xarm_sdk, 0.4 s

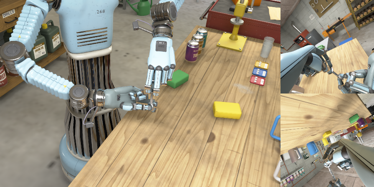R 656 15 172, 89 35 31, -24 91 -34, 0, tips 16 84 125, 25 100 128, 6 96 125, -10 65 58, -21 63 51. L 665 17 262, -3 1 -100, -87 50 4, 5, tips 16 -78 126, 26 -98 128, 6 -100 127, -9 -64 58, -22 -63 51. Camera 1307 -370 806, -70 37 -61, 44 90 4
right.set_servo_cartesian([656.3, 15.3, 172.2, -48.3, 62.7, -30.3])
right.set_gripper_position(0)
right.move_thumb(16.0, 83.6, 124.9)
right.move_index(25.4, 100.0, 127.8)
right.move_middle(6.0, 95.5, 125.2)
right.move_ring(-9.6, 65.2, 57.8)
right.move_little(-21.4, 62.6, 51.0)
left.set_servo_cartesian([665.1, 16.9, 261.6, 178.0, -0.4, -119.7])
left.set_gripper_position(37)
left.move_thumb(16.0, -77.8, 126.2)
left.move_index(25.7, -97.7, 127.6)
left.move_middle(6.1, -100.3, 126.6)
left.move_ring(-9.4, -63.8, 58.2)
left.move_little(-22.1, -62.7, 50.7)

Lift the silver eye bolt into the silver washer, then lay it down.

right.set_servo_cartesian([656.3, 15.2, 172.3, -48.3, 62.7, -30.3])
right.move_thumb(18.3, 89.0, 123.2)
right.move_index(23.6, 90.9, 124.7)
right.move_middle(6.0, 94.8, 124.9)
right.move_ring(-9.8, 65.4, 57.7)
right.move_little(-21.6, 61.9, 51.6)
left.set_servo_cartesian([665.1, 16.9, 261.7, 178.0, -0.4, -119.7])
left.set_gripper_position(234)
left.move_thumb(16.1, -65.8, 126.4)
left.move_index(25.5, -112.9, 127.6)
left.move_middle(7.2, -112.1, 127.2)
left.move_ring(-9.7, -62.7, 70.9)
left.move_little(-20.6, -60.7, 59.0)
